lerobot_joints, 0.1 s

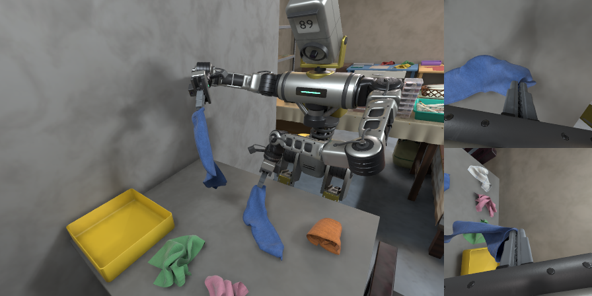R joints 114 76 -94 118 98 -39 -79, 495 -209 441, 70 58 -42, 38 20 90, 2. L joints 71 9 -101 110 48 -76 40, 336 -78 88, 28 -22 -93, -90 -39 -18, 3. Torso joints 448. Base. Camera 943 330 637, -63 -63 -45, -68 73 -8
{"right_j1.pos": 113.6, "right_j2.pos": 76.3, "right_j3.pos": -94.4, "right_j4.pos": 118.3, "right_j5.pos": 98.2, "right_j6.pos": -38.5, "right_j7.pos": -79.0, "right_grip.pos": 2, "left_j1.pos": 71.2, "left_j2.pos": 8.8, "left_j3.pos": -101.1, "left_j4.pos": 110.1, "left_j5.pos": 48.0, "left_j6.pos": -76.0, "left_j7.pos": 39.7, "left_grip.pos": 3, "t1.pos": 447.5, "forward.pos": 0.0, "left.pos": 0.0, "turn_left.pos": 0.0}

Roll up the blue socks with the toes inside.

{"right_j1.pos": 113.6, "right_j2.pos": 76.3, "right_j3.pos": -94.4, "right_j4.pos": 118.3, "right_j5.pos": 98.1, "right_j6.pos": -38.5, "right_j7.pos": -79.0, "right_grip.pos": 3, "left_j1.pos": 68.3, "left_j2.pos": 9.3, "left_j3.pos": -101.0, "left_j4.pos": 110.0, "left_j5.pos": 49.5, "left_j6.pos": -71.2, "left_j7.pos": 36.3, "left_grip.pos": 4, "t1.pos": 447.5, "forward.pos": 0.0, "left.pos": 0.0, "turn_left.pos": 0.0}
